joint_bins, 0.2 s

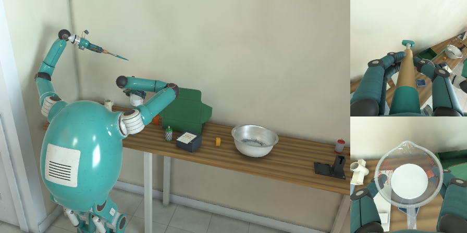R joints 114 49 -68 122 -125 99 5, 528 -39 239, 77 -1 -64, -1 -100 0, 94, tips 0 -56 146, 12 57 147, -12 54 147. L joints 97 72 -12 93 -84 84 -70, 548 215 503, 65 -61 -46, -59 -78 22, 11, tips 0 14 145, 12 -14 146, -12 -13 146. Torso joints 432. Base. Camera -1167 -846 1027, 85 27 -45, 32 -95 3

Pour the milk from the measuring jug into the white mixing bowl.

133 130 132 146 137 136 139 160 128 128 128 128 128 128 128 128 128 127 128 128 128 128 128 128 1 128 128 128 128 128 128 128 128 128 128 128 128 128
